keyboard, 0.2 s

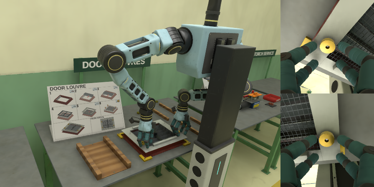R 284 625 1086, 4 100 -7, 88 0 47, 32, tips 19 -24 131, 19 24 131, -19 24 131, -19 -24 131. L 83 625 950, 8 100 -3, 36 0 93, 33, tips 19 25 131, 19 -25 131, -19 -24 131, -19 25 131. Base. Camera 685, 3 35 94, 100 -9 0

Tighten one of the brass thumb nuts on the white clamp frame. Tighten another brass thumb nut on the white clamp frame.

L> f1
